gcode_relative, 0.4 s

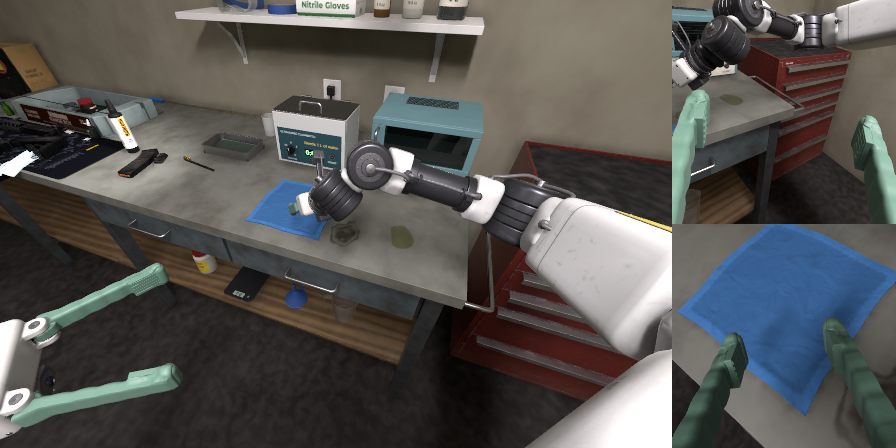R 753 -208 998, 76 -1 -65, -1 -100 0, 67. L 420 81 1167, 7 -99 -7, -100 -7 -3, 124. Camera 192 -35 1459, 67 -31 -67, -42 -91 0

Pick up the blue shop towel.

T1 G91 G1 X18.9 Y-2.6 Z-57.5
